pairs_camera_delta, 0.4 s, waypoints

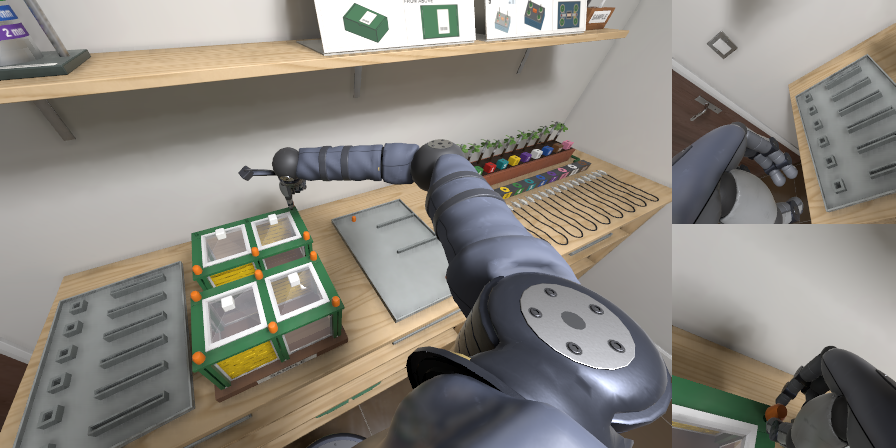R -140 -69 767, -1 70 71, -16 -70 69, 4, tips 15 34 124, 16 61 125, 7 45 63, -10 42 56, -22 42 51. L -520 264 220, 0 72 69, 62 54 -56, 18, tips 15 -30 124, 24 -63 125, 6 -64 126, -10 -40 66, -22 -39 59. Base. Head -38 44. Camera 694, 0 -72 -69

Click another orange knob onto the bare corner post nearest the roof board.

R: position x=+0 y=+6 z=+5 grip=-4 thumb thumb_x=+0 thumb_y=+1 thumb_z=+0 index index_x=+0 index_y=-1 index_z=+0 middle middle_x=+0 middle_y=-1 middle_z=+1 ring ring_x=+0 ring_y=+0 ring_z=+0 little little_x=+1 little_y=+0 little_z=+0 | L: position x=+0 y=+0 z=+0 thumb thumb_x=+0 thumb_y=+0 thumb_z=+0 index index_x=+0 index_y=+0 index_z=+0 middle middle_x=+0 middle_y=-1 middle_z=+0 ring ring_x=+0 ring_y=-1 ring_z=-1 little little_x=+0 little_y=+0 little_z=+0 | base forward=+0 left=+0 turn_left=+0.0 | head pan=+0.1 tilt=+0.0
